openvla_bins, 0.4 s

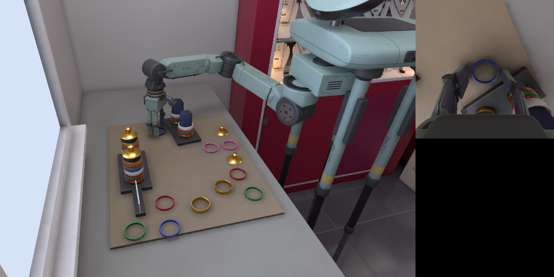R -206 -49 1217, -4 82 56, 32 -52 79, 69. Base. Camera 691, 4 -82 -56

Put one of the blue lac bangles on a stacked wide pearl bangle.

128 133 132 128 128 128 104 128 128 128
